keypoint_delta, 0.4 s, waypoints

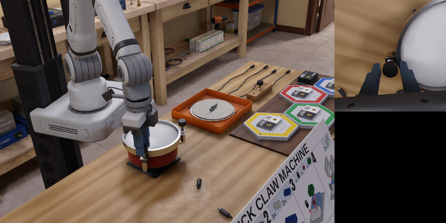R -95 550 811, 0 100 0, 32 0 95, 32. Base. Camera 673, -3 48 88, 100 5 0

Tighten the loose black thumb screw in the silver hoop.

R501500500545499506454499493 B500500500
